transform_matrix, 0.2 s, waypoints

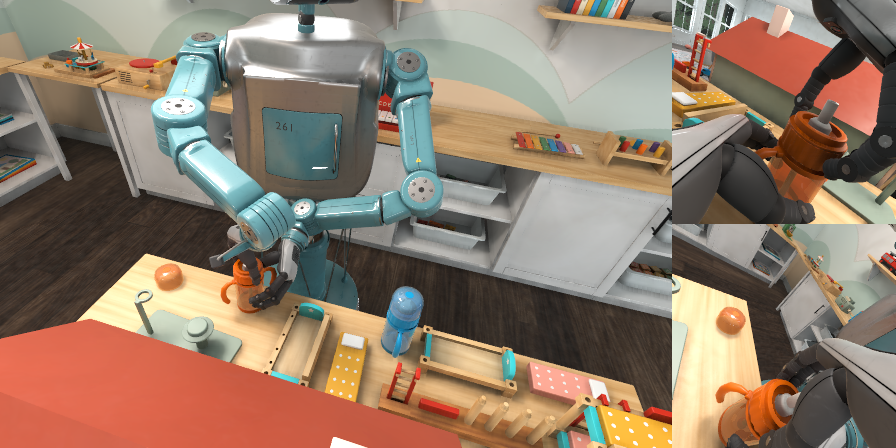R 483 -70 894, 0 0 -100, -84 -55 0, 57, tips 8 9 124, 23 80 125, 5 82 126. L 485 -64 830, 50 -76 -41, -84 -55 -1, 52, tips 16 -11 124, 21 -78 125, 5 -79 126. Base. Camera 991 106 1440, -78 0 -63, -5 100 7
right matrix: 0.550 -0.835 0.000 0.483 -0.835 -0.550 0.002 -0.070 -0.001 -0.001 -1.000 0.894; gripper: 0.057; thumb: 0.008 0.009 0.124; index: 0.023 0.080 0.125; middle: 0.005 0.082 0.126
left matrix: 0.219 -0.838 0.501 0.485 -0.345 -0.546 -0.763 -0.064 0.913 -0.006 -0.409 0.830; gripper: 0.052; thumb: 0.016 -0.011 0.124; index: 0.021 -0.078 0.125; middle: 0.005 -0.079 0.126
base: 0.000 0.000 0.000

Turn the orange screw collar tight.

right matrix: 0.548 -0.836 0.000 0.483 -0.836 -0.548 0.003 -0.070 -0.002 -0.002 -1.000 0.902; gripper: 0.068; thumb: 0.010 0.003 0.124; index: 0.022 0.088 0.125; middle: 0.005 0.090 0.126
left matrix: 0.222 -0.836 0.502 0.484 -0.343 -0.548 -0.763 -0.064 0.913 -0.003 -0.408 0.829; gripper: 0.038; thumb: 0.019 -0.042 0.118; index: 0.020 -0.059 0.122; middle: 0.005 -0.068 0.123
